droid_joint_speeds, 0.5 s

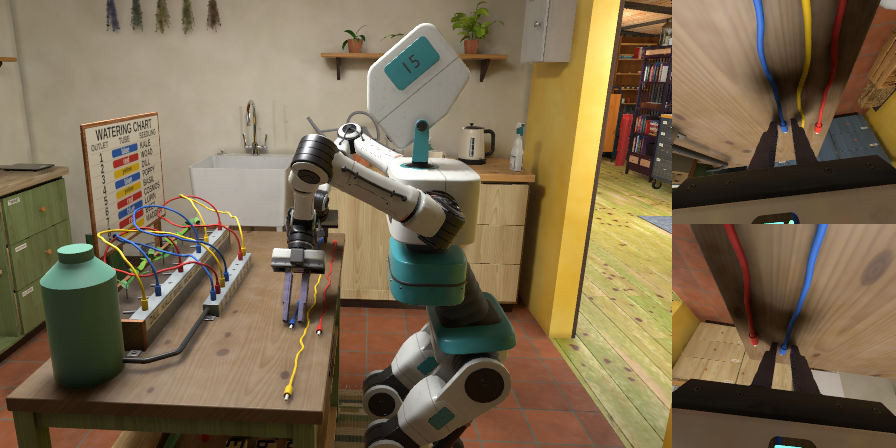R joints 121 45 -140 127 79 -100 -16, 352 -404 17, 0 -71 -70, 100 0 0, 24. L joints 120 12 -131 114 103 -90 -7, 377 228 17, 4 64 -76, -100 5 0, 24. Torso joints 235. Base. Camera 242 1375 570, 3 -96 -27, -100 -4 1

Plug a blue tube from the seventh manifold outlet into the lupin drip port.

[0.01, 0.00, 0.01, 0.00, 0.01, -0.01, 0.00, 1.00, 0.01, 0.00, 0.01, 0.00, 0.01, -0.01, -0.01, 1.00, 0.000, 0.000, 0.000, 0.000]
